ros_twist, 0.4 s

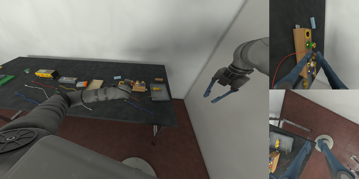R 519 -281 245, 0 0 -100, -72 -70 0, 28. L 635 248 117, 85 22 -48, 51 -9 86, 12. Camera 97 24 628, 66 21 -72, 30 -95 0

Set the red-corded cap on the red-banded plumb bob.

right_twist: {linear: {x: 0.000, y: 0.000, z: 0.000}, angular: {x: 0.00, y: 0.00, z: 0.00}}
right_gripper: {position: 0.028}
left_twist: {linear: {x: 0.034, y: -0.028, z: 0.029}, angular: {x: 1.56, y: -0.17, z: -0.48}}
left_gripper: {position: 0.000}
